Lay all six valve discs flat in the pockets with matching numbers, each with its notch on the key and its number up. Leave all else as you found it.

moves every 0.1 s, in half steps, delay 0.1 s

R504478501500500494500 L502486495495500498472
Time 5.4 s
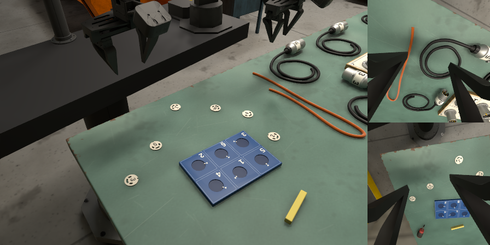C541 R471571375498600500573502569066 L567584438499600502573499568066

L491492482496494501500
L473500461498484505500
L445510433502476512500
L414518405502472518500
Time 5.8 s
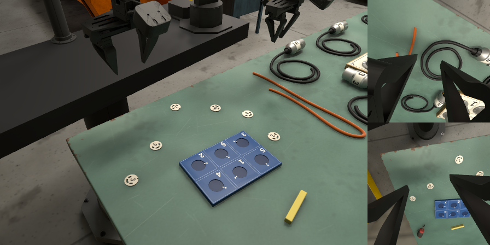C541 R471571375498600499573502569066 L566585436497600502569500572038

L391526388504472524500
L380532381505472526500
L375534380507470527500
L374534381509468526500
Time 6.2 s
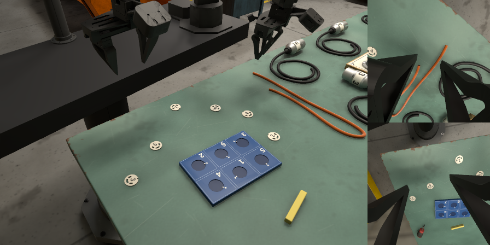C541 R471571375498600499573502569066 L550591421484599506555504583038

L372534384511468526500
L375532385511468526500
L384534392510468524500
L399534404511470519500
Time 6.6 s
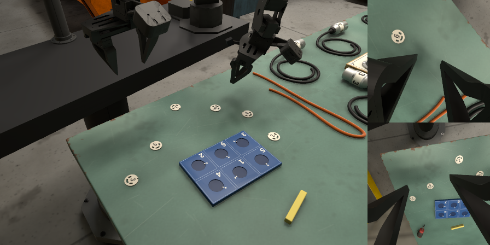C541 R471571375498600499573502569066 L531599405469594510538503593038

L425528425507474514500
L454520448503482508500
L479508465
hold
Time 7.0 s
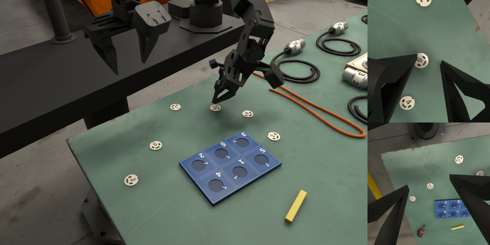C541 R471571375498600499573502569066 L519606395461591511525499597038

hold
hold
L498484484
L498496477
L498506469
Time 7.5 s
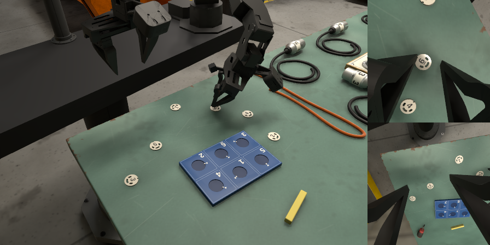C541 R471571375498600499573502569066 L519607394460591511524499597038

L498506471
L498498475
hold
hold
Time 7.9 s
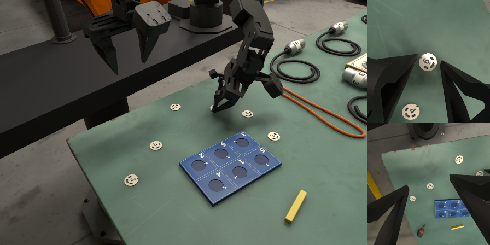C541 R471571375498600499573502569066 L520610392460591511524499597038

hold
L499486485
L499486485494500500486
hold
hold
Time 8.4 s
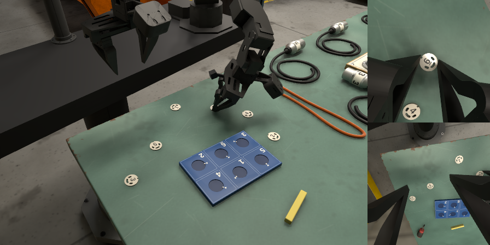C541 R471571375498600499573502569066 L520610392460591511524499597027

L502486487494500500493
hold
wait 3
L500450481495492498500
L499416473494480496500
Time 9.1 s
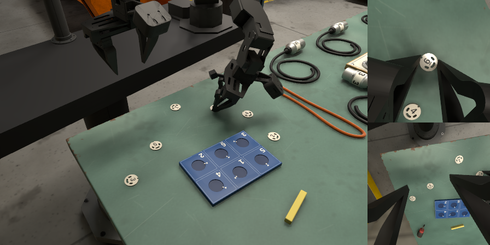C541 R471571375498600499573502569066 L520610392460591511524499597027

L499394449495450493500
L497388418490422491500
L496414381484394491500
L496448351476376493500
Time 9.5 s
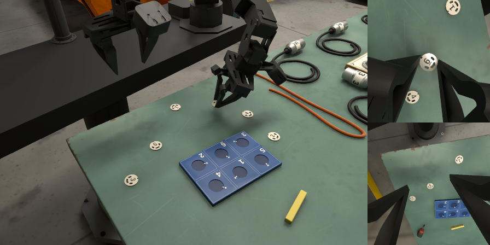C541 R471571375498600499573502569066 L520603387462592503493494600028

L496466332467368503500
L496480330462368511500
L495490347463376521500
L496492372469392526500
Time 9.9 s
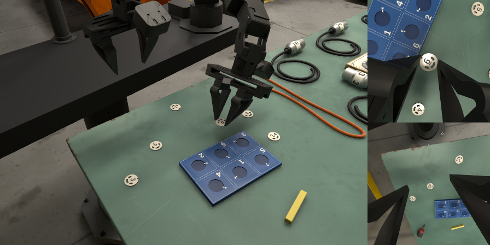C541 R471571375498600499573502569066 L521601363473590467427503568027

L494496411476426523500
L493498443484458514500
L494490466489482506500
hold
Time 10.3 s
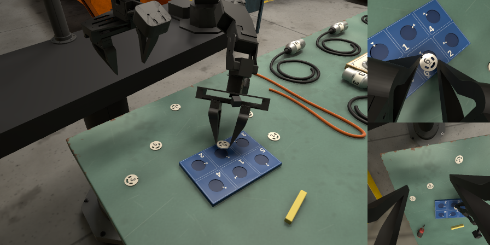C541 R471571375498600499573502569066 L520606352481584449406498533027

hold
hold
L489480481
L485488476
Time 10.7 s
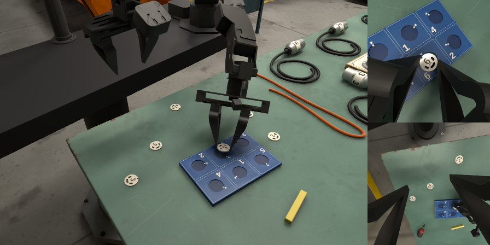C541 R471571375498600499573502569066 L520606351482584449405498531027

L483488476
hold
hold
hold
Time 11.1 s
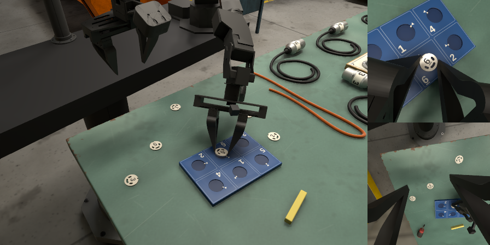C541 R471571375498600499573502569066 L519609350482584449405498531027

hold
L501466485
L508464487
hold
hold
L510464486
hold
hold
L510464486
L512462487
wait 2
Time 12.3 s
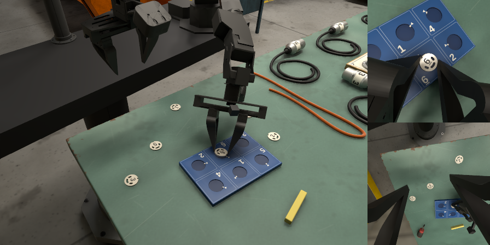C541 R471571375498600499573502569066 L519609350481584449405498532027

hold
hold
hold
L500464487
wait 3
L500464489494500500511
hold
